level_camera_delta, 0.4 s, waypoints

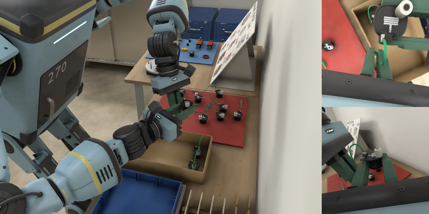R 57 484 645, 74 0 67, 67 -1 -74, 25. L 31 525 689, 18 95 -26, -83 0 -56, 7. Base. Camera 667, -2 60 80, 100 4 0

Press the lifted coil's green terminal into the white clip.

R499500500501499501475 L499485499498496497494 B500500500
